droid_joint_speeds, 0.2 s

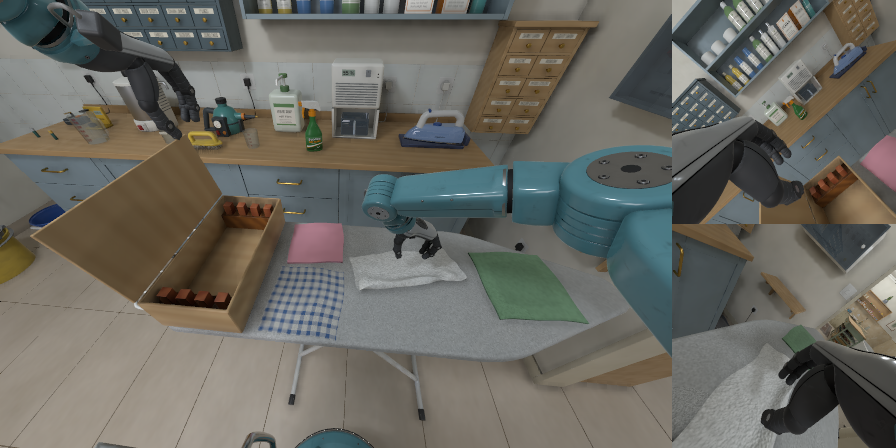R joints 101 10 -116 80 79 -98 146, 526 -147 952, 0 -1 -100, 22 -97 1, 49, tips 15 15 124, 21 79 125, 4 79 125. L joints 103 61 -57 112 71 -93 45, 502 302 1267, 20 -1 -98, -98 -1 -20, 36, tips 15 -21 124, 21 -72 126, 4 -72 125. Torso joints 336. Base. Head 6 43. Camera 141 8 1397, 73 7 -68, 10 -99 0

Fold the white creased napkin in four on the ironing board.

[-0.10, -0.01, -0.03, -0.02, -0.08, 0.06, 0.03, 0.49, 0.000, 0.000, 0.000, 0.000, 0.000, 0.000, 0.000, 0.000, 0.000, 0.00, 0.00, 0.00, 0.00, 0.00, 0.00, 0.00, 0.62, 0.000, 0.000, 0.000, 0.000, 0.000, 0.000, 0.000, 0.000, 0.000, 0.000, 0.000, 0.002, 0.00, 0.00, 0.00]
